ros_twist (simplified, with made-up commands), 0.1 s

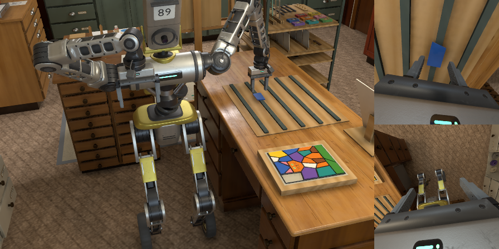R 318 -126 352, 0 0 -100, 0 -100 0, 110. L -163 502 62, 0 0 -100, 0 -100 0, 58. Base. Camera 1397 -177 931, -83 16 -54, 22 98 -5

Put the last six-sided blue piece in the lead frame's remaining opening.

right_twist: {linear: {x: 0.000, y: 0.000, z: 0.000}, angular: {x: 0.00, y: 0.00, z: 0.00}}
right_gripper: {position: 0.110}
left_twist: {linear: {x: 0.006, y: 0.004, z: -0.091}, angular: {x: 0.00, y: 0.00, z: 0.00}}
left_gripper: {position: 0.058}
cmd_vel: {linear: {x: 0.000, y: 0.000}, angular: {z: 0.00}}
